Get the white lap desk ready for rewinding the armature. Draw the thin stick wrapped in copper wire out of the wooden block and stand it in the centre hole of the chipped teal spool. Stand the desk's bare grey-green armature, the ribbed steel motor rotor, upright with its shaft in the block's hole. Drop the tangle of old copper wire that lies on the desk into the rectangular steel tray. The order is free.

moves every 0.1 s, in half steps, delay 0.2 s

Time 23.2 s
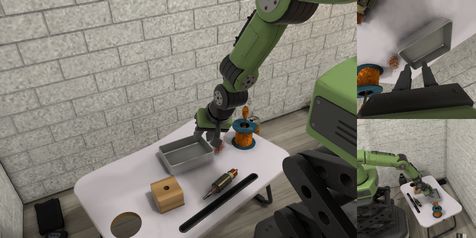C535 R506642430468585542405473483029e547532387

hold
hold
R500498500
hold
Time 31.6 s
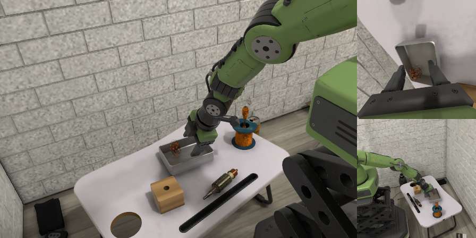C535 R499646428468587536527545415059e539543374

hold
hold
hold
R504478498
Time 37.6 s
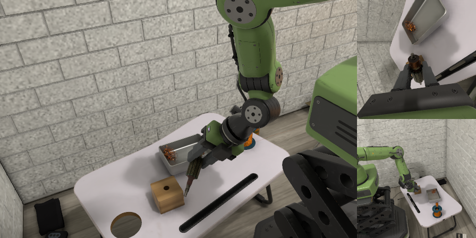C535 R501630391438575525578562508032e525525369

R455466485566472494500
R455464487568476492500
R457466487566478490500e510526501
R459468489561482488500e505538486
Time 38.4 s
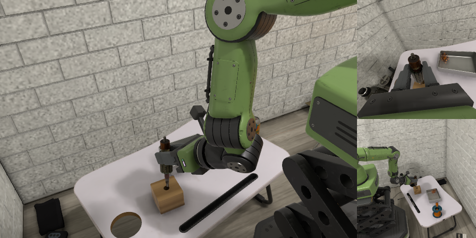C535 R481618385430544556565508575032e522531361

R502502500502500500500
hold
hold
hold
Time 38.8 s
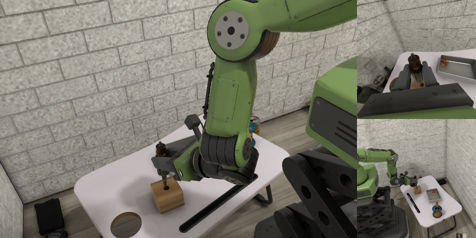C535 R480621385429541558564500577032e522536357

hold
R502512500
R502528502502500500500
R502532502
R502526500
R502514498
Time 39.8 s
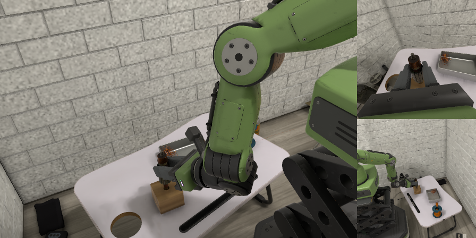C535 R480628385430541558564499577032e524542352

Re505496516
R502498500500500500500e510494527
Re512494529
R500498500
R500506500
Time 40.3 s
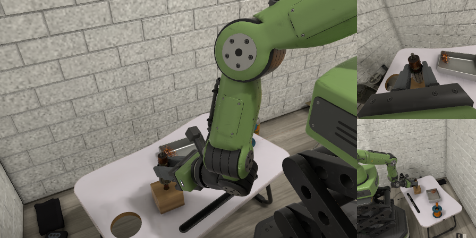C535 R480628385430541558564499577032e525542355

R502516498
R502518498
R502516500
R502508500
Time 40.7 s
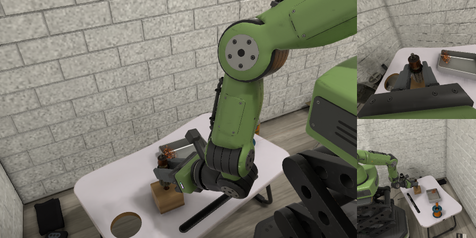C535 R480631385430541558564499577032e526544355

hold
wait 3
R502498498
hold
hold
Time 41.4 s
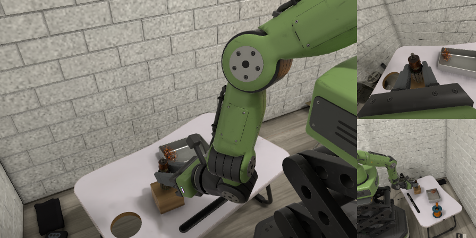C535 R480633385430541558564499577032e527546354

R502498500500500500530
R502500500
hold
hold
hold
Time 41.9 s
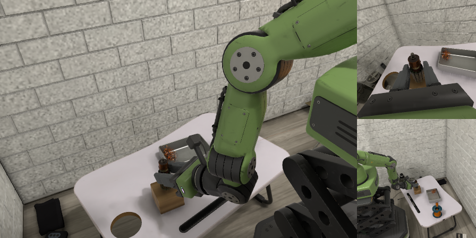C535 R480634385430541558564499577043e527546353

hold
hold
hold
R506480496494500494500
R513460489487500485500e468432526
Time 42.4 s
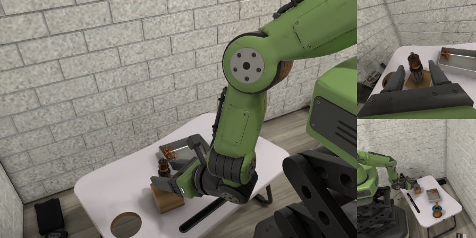C535 R480634385430541558564499577062e527547353

R519438481481500477500e453394525
R525422476476500471500e446368509
R527412478476500473500e447356489
R525412482481502477500e463364486
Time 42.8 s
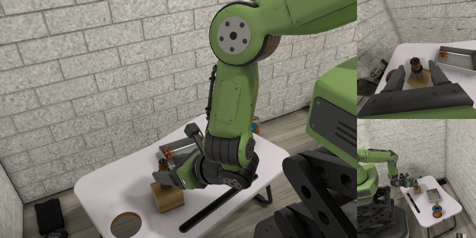C535 R483627383434552554563499577062e522534358

R515428489489502485500e486402497
R506448496
R502472498
R502488500
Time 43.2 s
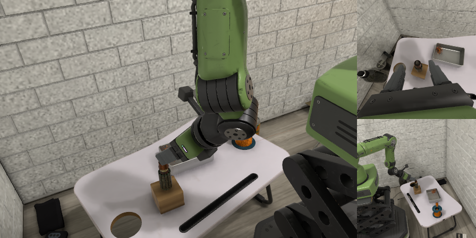C535 R487610379444569546563500577062e514507357

R502496500
hold
hold
hold
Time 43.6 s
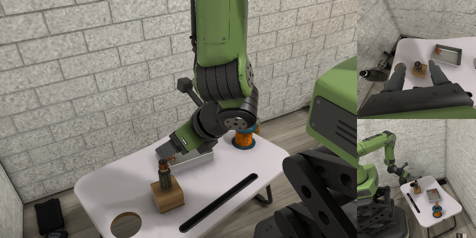C535 R488606379445570546564499577062e514503357

hold
hold
hold
hold
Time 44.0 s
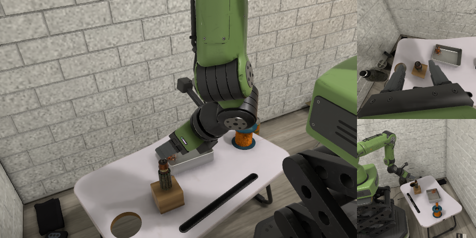C535 R488606379445570546564499577062e514503357

hold
hold
hold
hold
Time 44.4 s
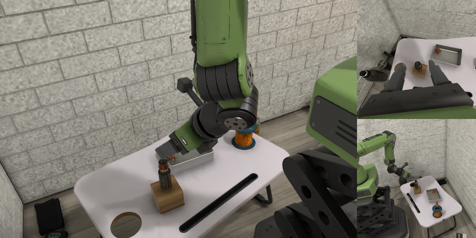C535 R488606379445570546564499577062e514503357

done
